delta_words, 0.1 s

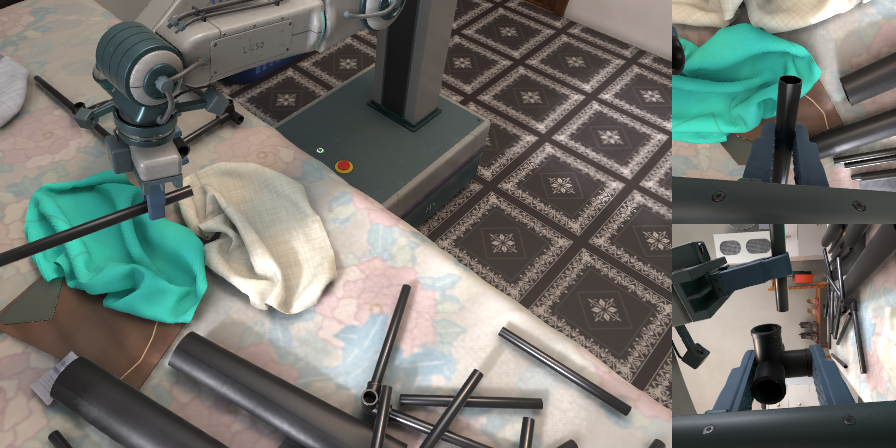R -235 528 578, 59 0 -81, -3 100 -2, 43. L -242 528 462, -18 98 -9, 49 1 -87, 15. Camera 744, 0 78 63, 100 0 0

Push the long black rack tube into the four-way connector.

R right 0 close 10 L left 63 up 14 away 22 ccw 5 tipleft 1 close 15
